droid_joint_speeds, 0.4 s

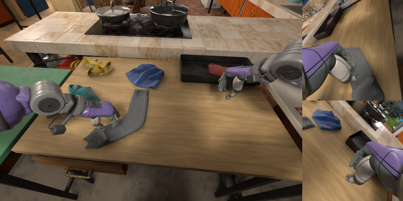R joints 114 73 -95 115 -116 53 -141, 517 -277 952, 0 0 -100, 98 20 0, 22, tips 15 28 124, 21 65 125, 4 65 125, -13 66 122. L joints 107 66 -104 119 81 -36 -10, 425 160 865, -1 0 -100, -48 88 0, 18, tips 15 -30 124, 21 -63 125, 4 -64 126, -13 -64 122. Torso joints 425. Base. Head 0 49. Camera 167 0 1304, 66 0 -75, 0 -100 0

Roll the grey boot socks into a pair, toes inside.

[0.00, 0.00, 0.00, 0.00, 0.00, 0.00, 0.00, 0.76, 0.000, 0.000, 0.000, 0.000, 0.000, 0.000, 0.000, 0.000, 0.000, 0.000, 0.000, 0.000, -0.24, 0.34, 0.05, 0.01, 0.66, 0.50, -0.90, 0.81, 0.000, 0.000, 0.000, 0.000, 0.000, 0.000, 0.000, 0.000, 0.000, 0.000, 0.000, 0.000, 0.000, 0.000, 0.000, 0.000, 0.00, 0.00]
